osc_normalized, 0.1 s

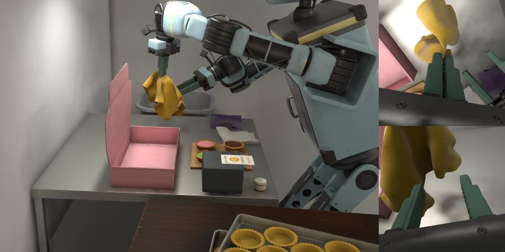R 496 -97 151, 87 25 -42, 28 -96 1, 47. L 567 -53 224, 8 -7 -99, -69 -73 0, 2. Base. Camera 460 1450 580, 0 -94 -35, -100 -1 3

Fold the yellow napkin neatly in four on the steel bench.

[0.016, 0.010, -0.002, 0.002, -0.011, -0.042, 0.15, 0.001, 0.000, 0.003, -0.001, -0.002, 0.052, 0.99, 0.000, 0.000, 0.000]
